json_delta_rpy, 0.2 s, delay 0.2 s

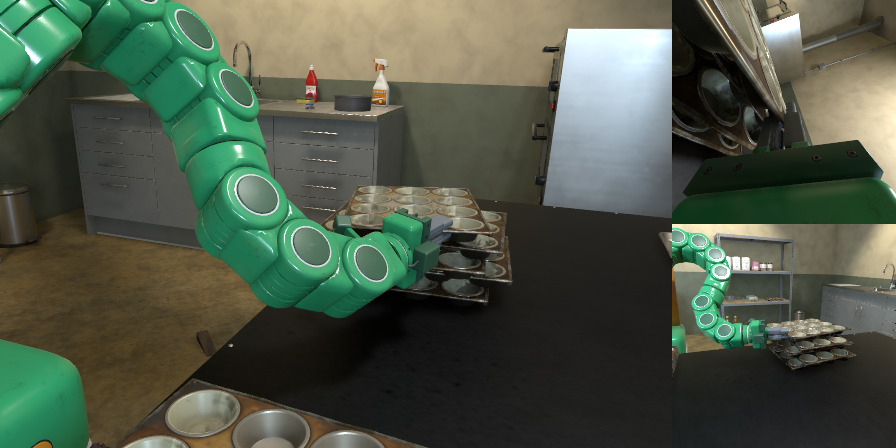R 499 552 130, 36 93 7, 8 -11 99, 9. Camera 602 -220 377, -31 90 -30, 94 34 2

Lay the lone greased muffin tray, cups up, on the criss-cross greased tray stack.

{"arm": {"position": {"x": 0.0, "y": 0.0, "z": -0.1}, "rotation": {"roll": 0.4, "pitch": 0.3, "yaw": 0.0}, "grip": 0.00}}
